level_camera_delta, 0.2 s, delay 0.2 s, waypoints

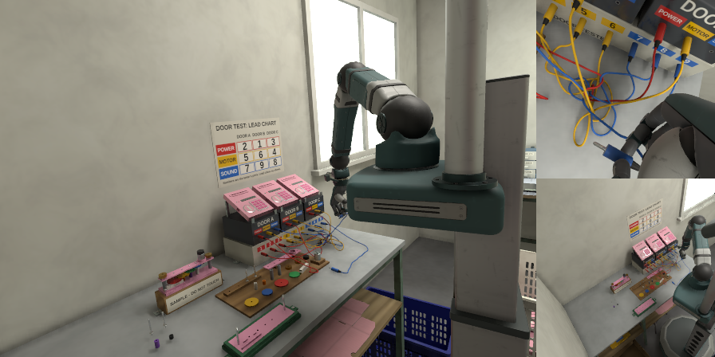R 277 399 1145, 22 80 -56, -29 60 74, 0, tips 18 36 106, 19 55 108, 6 45 62. Camera 527, -2 18 98, 99 10 0

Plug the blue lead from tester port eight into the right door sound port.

R491497532516575507500t502520487i505481487m500500500
